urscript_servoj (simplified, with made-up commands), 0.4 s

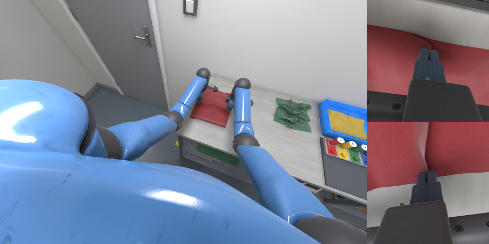R joints -12 39 62 0 -101 -77, 640 -92 860, -1 0 -100, 100 -1 -1, 2. L joints -10 38 64 0 -102 99, 639 118 861, -1 0 -100, 100 -1 -1, 2. Torso joints 657. Base. Camera 92 23 1564, 44 17 -88, 36 -93 0
right: servoj([-0.2178, 0.6772, 1.0797, -0.0014, -1.7657, -1.3417])
right: rq_move(250)
left: servoj([-0.1709, 0.6558, 1.1189, 0.0034, -1.7841, 1.7336])
left: rq_move(250)
set_torso([0.657])
set_base([0.000, 0.000, 0.0000])

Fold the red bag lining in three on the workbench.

right: servoj([-0.2139, 0.7319, 0.9222, -0.0016, -1.6526, -1.3484])
right: rq_move(185)
left: servoj([-0.1701, 0.7102, 0.9615, -0.0035, -1.6700, 1.7304])
left: rq_move(185)
set_base([0.000, 0.000, 0.0001])
